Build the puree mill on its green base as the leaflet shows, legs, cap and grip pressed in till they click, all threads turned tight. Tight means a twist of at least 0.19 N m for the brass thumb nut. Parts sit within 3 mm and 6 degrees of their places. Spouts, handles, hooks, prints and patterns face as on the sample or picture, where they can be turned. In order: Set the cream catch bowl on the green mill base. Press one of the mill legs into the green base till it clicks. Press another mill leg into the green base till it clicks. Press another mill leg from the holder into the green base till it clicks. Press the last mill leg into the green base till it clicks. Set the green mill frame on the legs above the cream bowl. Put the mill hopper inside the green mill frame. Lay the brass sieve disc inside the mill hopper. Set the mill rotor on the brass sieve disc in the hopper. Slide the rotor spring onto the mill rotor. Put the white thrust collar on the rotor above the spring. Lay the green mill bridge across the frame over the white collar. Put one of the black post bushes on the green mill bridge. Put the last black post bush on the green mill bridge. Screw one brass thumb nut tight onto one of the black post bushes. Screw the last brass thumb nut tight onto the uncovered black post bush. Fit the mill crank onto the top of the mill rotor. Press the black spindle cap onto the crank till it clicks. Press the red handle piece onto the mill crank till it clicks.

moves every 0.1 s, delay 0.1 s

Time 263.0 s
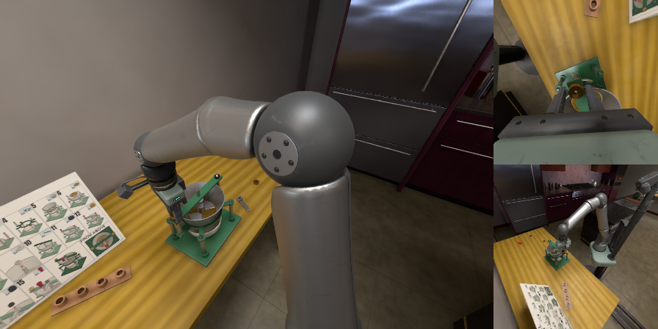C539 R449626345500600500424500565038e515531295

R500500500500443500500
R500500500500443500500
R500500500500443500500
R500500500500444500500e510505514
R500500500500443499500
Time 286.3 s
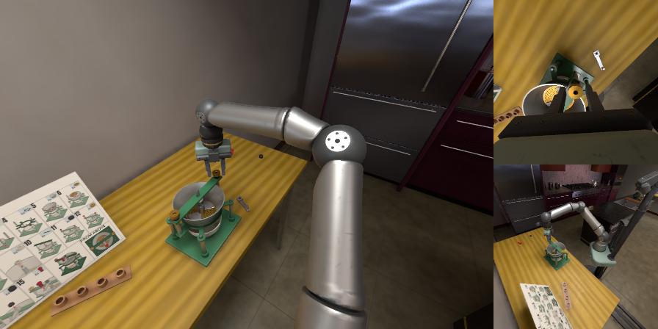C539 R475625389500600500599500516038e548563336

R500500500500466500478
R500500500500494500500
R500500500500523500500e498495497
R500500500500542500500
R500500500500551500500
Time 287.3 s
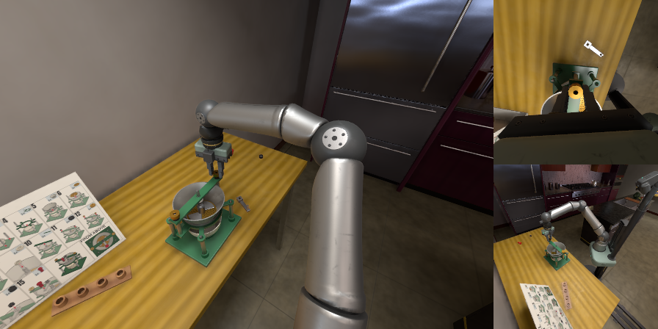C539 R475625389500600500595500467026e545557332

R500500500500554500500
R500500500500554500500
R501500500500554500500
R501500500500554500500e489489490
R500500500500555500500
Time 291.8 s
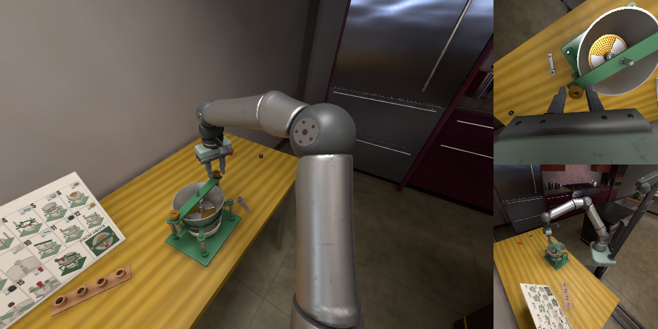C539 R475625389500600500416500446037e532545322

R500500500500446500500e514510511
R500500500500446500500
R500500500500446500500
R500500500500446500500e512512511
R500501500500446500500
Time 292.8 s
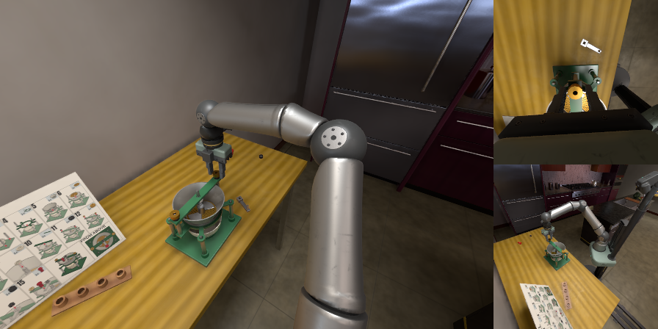C539 R475626389500600500589500454037e545558333

R500500500500446500500
R500501500500447500500
R500500500500454500500
R500500500500466500479e505512507
R500500500500494500500
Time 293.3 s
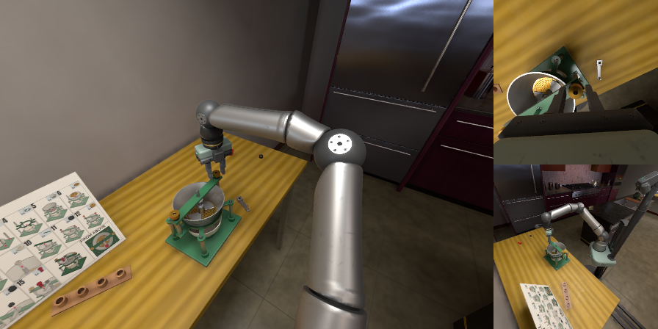C539 R475625389500600500581500558037e550566338

R500500500500523500500
R500500500500542500500
R500500500500551500500e493486491
R500500500500554500500
R500500500500555500500
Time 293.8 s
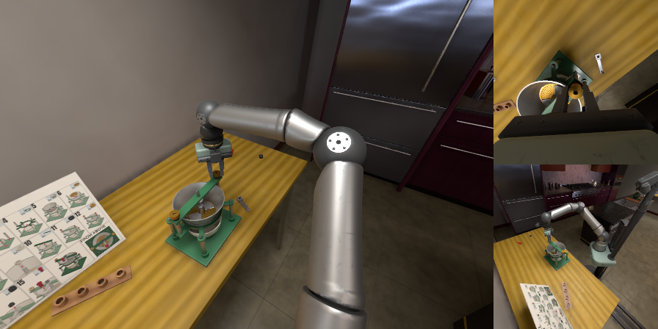C539 R475625389500600500598500519026e548563336

R500500500500554500500e491485490
R500500500500554500500
R501500500500554500500
R501500500500554500500e490488490
R500500500500555500500
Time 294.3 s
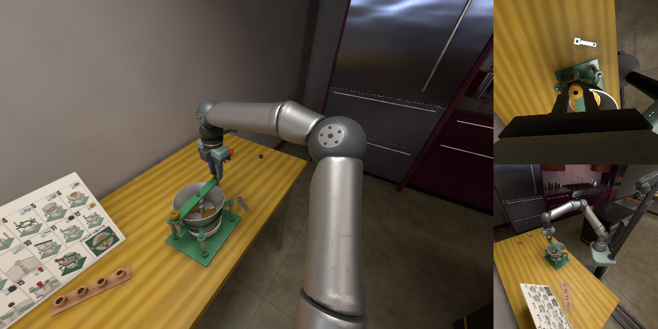C539 R475626389500600500565500424026e542554330

R500500500500554500500
R500500500500554500500
R500500500500555500500e489490491
R500500500500555500500
R500500500500554500500
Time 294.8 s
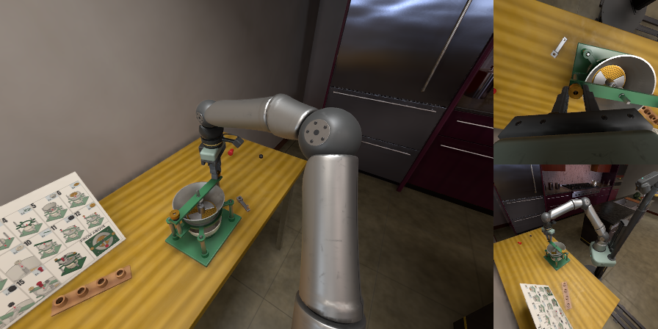C539 R475626389500600500477500403026e536548325

R500500500500554500500
R500500500500554500500e489494493
R500500500500554500500
R500500500500554500500
R500500499500554500500
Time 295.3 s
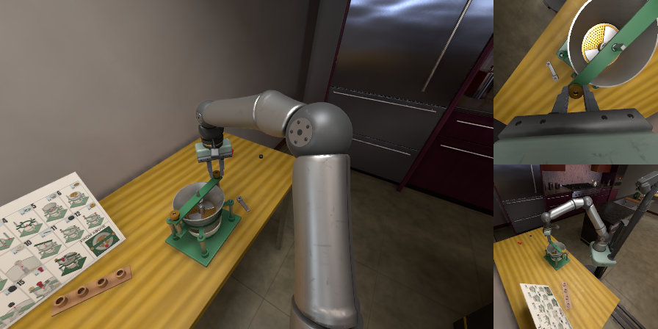C539 R475626389500600500404500471026e528544320

R500500499500554500500
R500500500500554500500e491497495
R500500500500554500500
R500500500500554500500
R499500500500555500500
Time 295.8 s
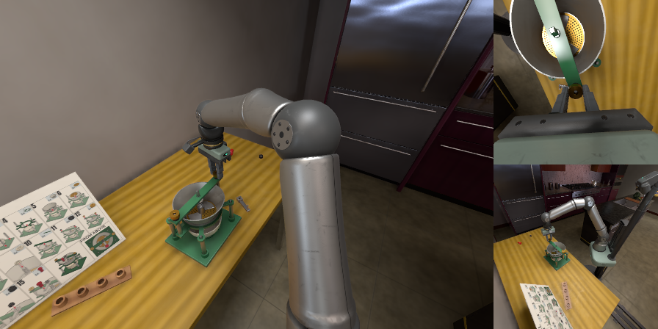C539 R475626389500600500427500568026e522541316

R499500500500555500500
R500500500500554500500
R500500500500554500500e493499496
R500500500500553500500
R500500500500546500500
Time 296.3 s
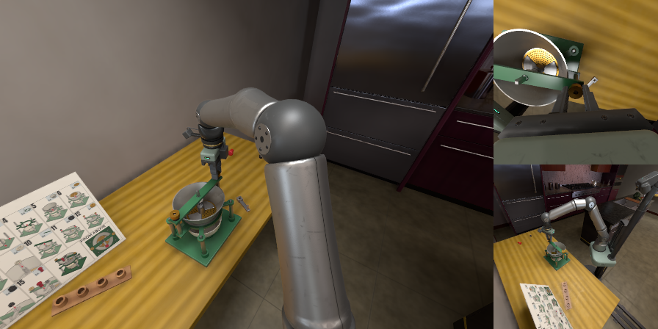C539 R475626389500600500532500595026e516540313

R500500500500537500500
R500500500500521500500
hold
hold
R500500500500485500511
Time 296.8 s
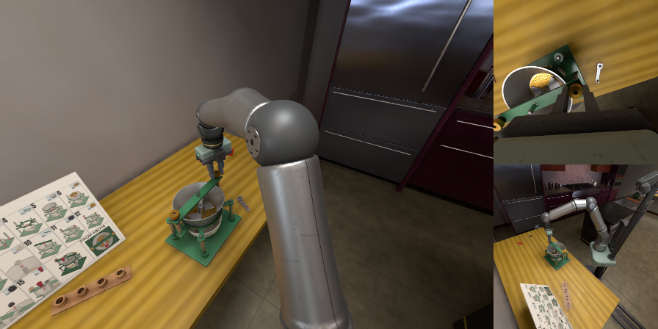C539 R475626389500600500577500563026e513540312

R500500500500469500500
R500500500500458500500
R500500500500451500500e512501506
R500500500500448500500
R501500501500446500500
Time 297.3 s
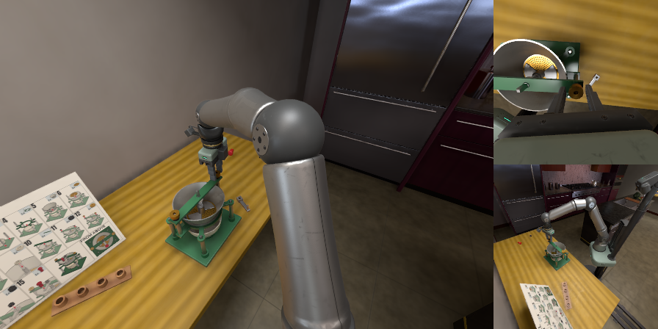C539 R475626389500600500537500593037e516540313

R500500500500446500500
R500500500500447500500
R500501500500447500500
R499501500500447500500e513505508
R500500500500447500500
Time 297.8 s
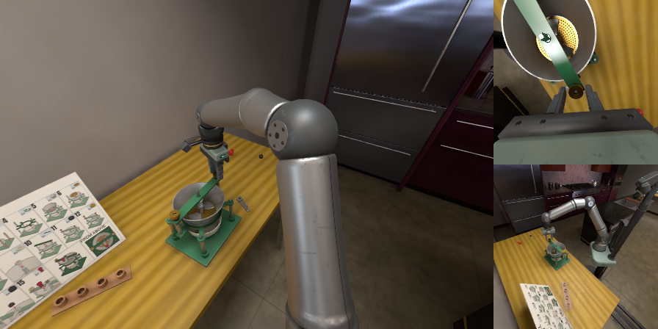C539 R475626389500600500439500579037e522541316

R501499500500447500500
R500500500499447500500
R500500500499448500500
R500500500500454500500e511505507
R500500500501467500478
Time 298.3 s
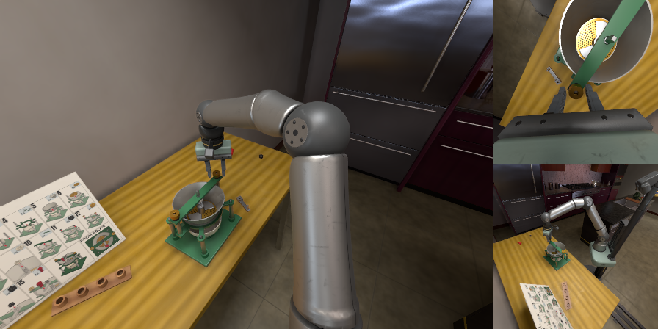C539 R475626389500600500402500480037e528544320

R500500500500495500500
R499500500500523500500
R500500500500541500500
R500500500500550500500
R500500500500553500500e490497495
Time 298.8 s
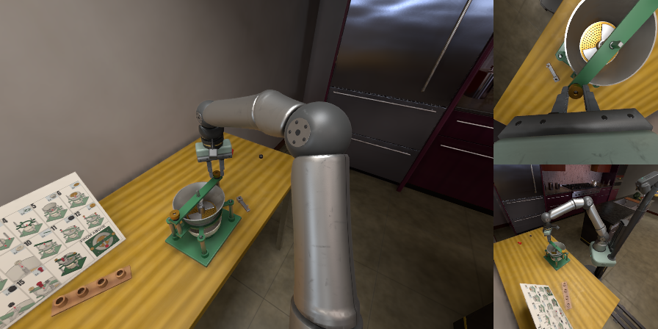C539 R475626389500600500401500487027e528543319

R500500500500553500500
R500500500500553500500
R500500500500554500500
R500500500500554500500
R500500500500493500500
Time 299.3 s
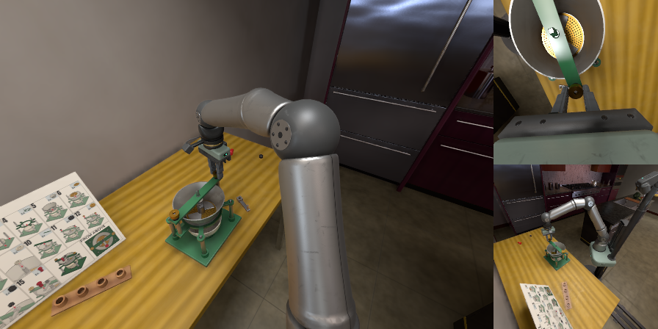C539 R475626389500600500436500577027e522541316

hold
hold
hold
hold
R500500500500503500500
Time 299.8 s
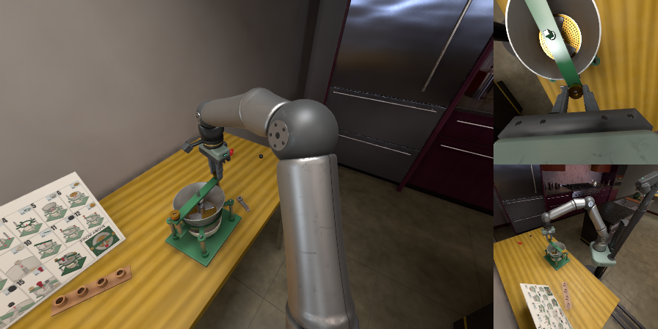C539 R475626389500600500432500573026e521541316

R501500500500507500500
R500500500500506500500
hold
hold
R500500500500501500513
R501498500500500500500
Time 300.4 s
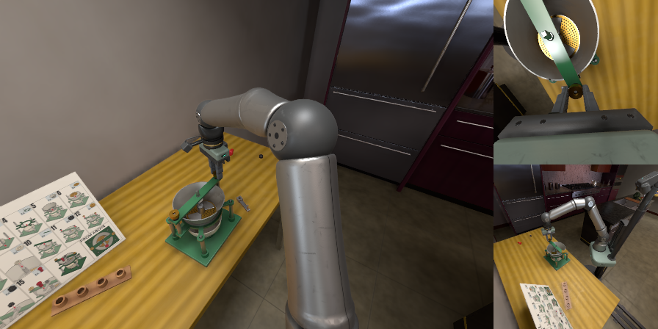C539 R475626389500600500436500577026e521541316

R501489500
R500479500500499500500
R501478501500497500500
R503482503500493500500
R507491506500486500500
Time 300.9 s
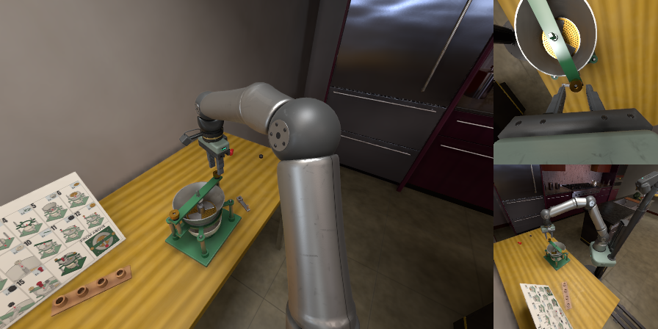C539 R475618389500600500434500575039e521540314

R510500508500478500500e510504507
R514505512500470500500e513506511
R517505514500463500500e514508512
R518505515500460500500e514509512
R519506515500460499500e514510513
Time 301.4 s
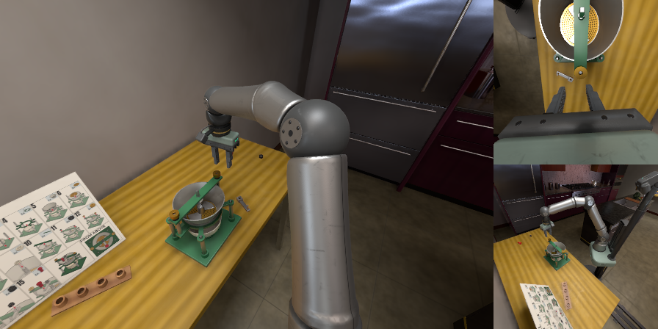C539 R481617394500600500410500543039e527542318

R518511515500460499500
R517519515500462500500
R515531513500467500500
R513543510500473500500
R508553508500481500500
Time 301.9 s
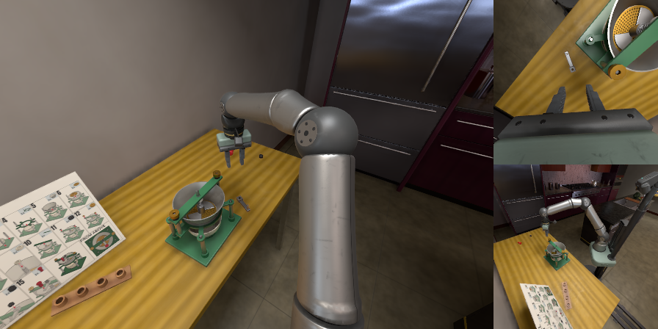C539 R491624402500600500405500470039e535548325

R505560505500489500500e507521520
R502559502500495500500e505521519
R501553500e501519516
R500540499e499515512
R500526500
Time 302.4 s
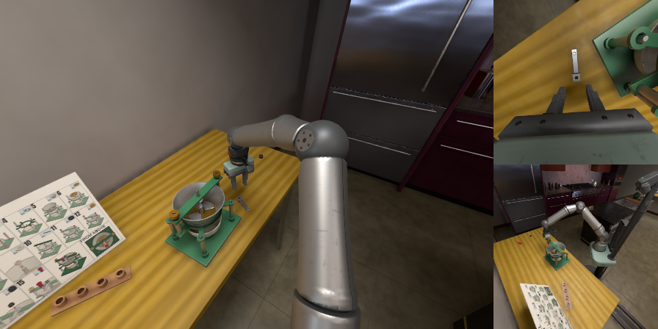C539 R494658405500600500415500447039e538560336

R500512500
hold
hold
hold
R499512500
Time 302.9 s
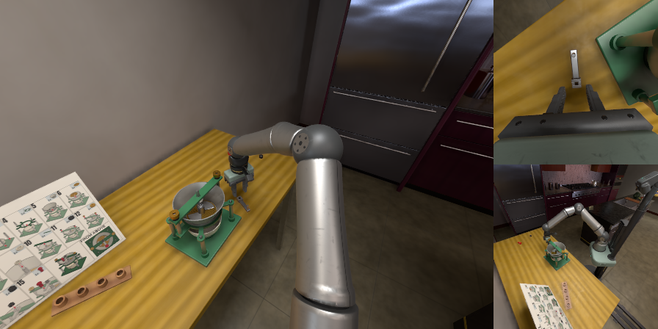C539 R494665405500600500415500447039e537563338

R499524500
R499526500
R500519499
R500511499
hold
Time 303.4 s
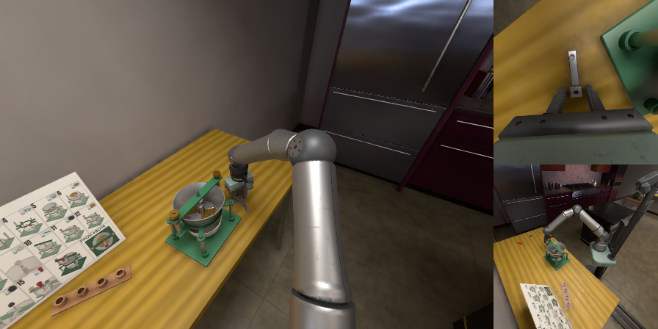C539 R494675404500600500415500447039e536567341

R500500500
R500499500500500500461
R500500500
hold
hold
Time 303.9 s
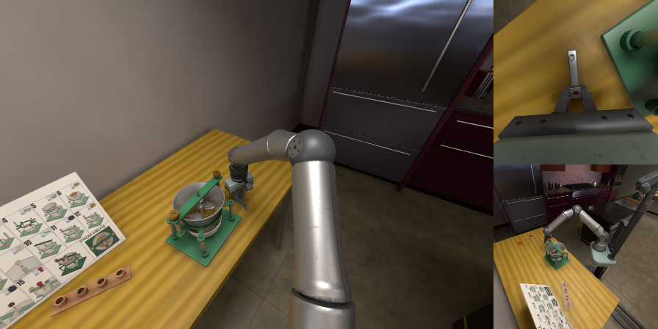C539 R494675404500600500415500447021e536568341

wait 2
R500488500
R500474500
R500458500
R500449500e505479484
R500442500e505479483
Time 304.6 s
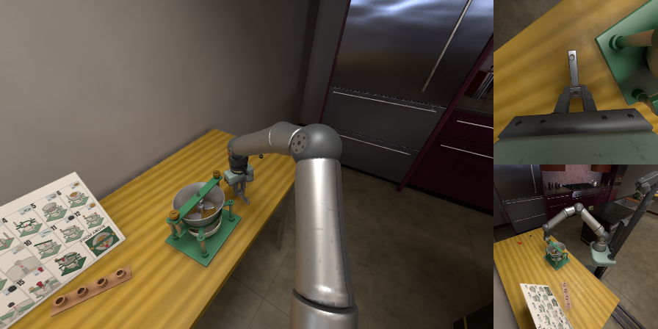C539 R494662404500600500415500447021e537562338

R500441499e502480482
R496442496500498500500
R493443491500496500500
R486448483500494500500
R479456475500491500500
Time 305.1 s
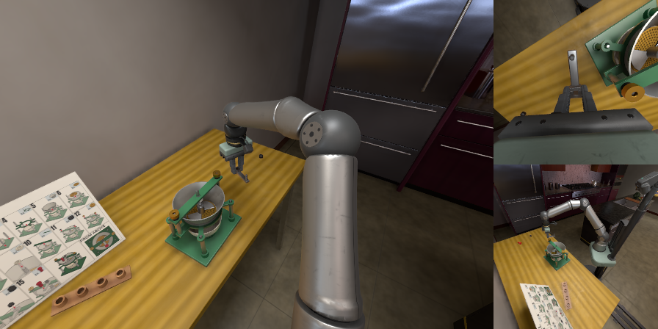C539 R491629401500600501418500443021e537550327

R472467467499488499500
R469477462499486499500
R466485460500485500500e494486482
R466490460500485500500
R468492461499486500500
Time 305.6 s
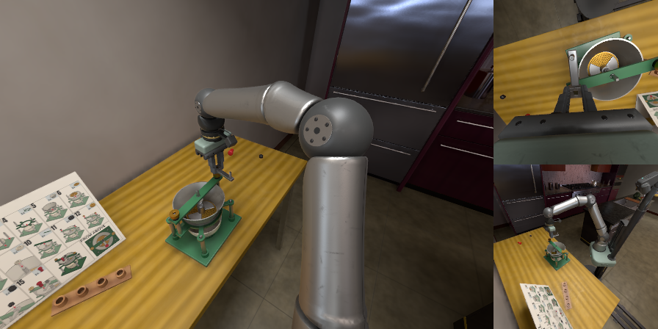C539 R475615382500600501434501425021e533540315

R469493463499487500500
R477494472500490500500
R485496483500493500500
R493498492
R498500498
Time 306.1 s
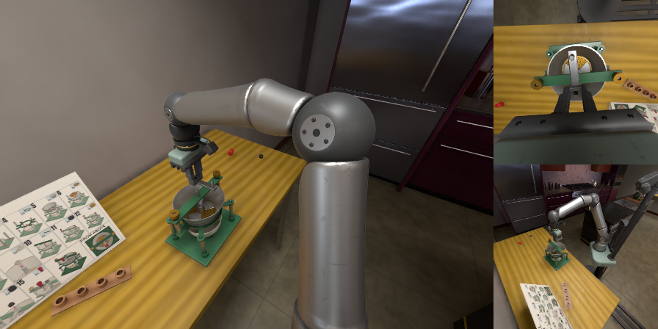C539 R462612367501600501449501414021e529536308

hold
hold
R500510500500499500500
R501520500
R501520501
R500514500
